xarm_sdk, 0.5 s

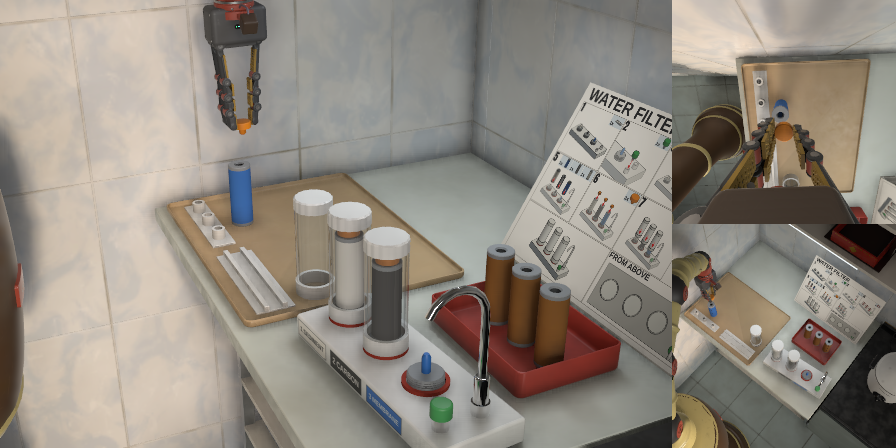R 533 478 1005, 0 -1 -100, 99 16 0, 27. Base. Camera 329 -956 1471, 22 88 -42, 97 -25 -1
arm.set_servo_cartesian([533.4, 478.2, 1004.8, 179.9, 0.4, 99.5])
arm.set_gripper_position(174)
base.move(0.0, 0.0, 0.0)

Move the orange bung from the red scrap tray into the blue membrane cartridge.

arm.set_servo_cartesian([528.4, 486.9, 1005.7, 180.0, 0.0, 99.5])
arm.set_gripper_position(0)
base.move(0.0, 0.1, 0.0)
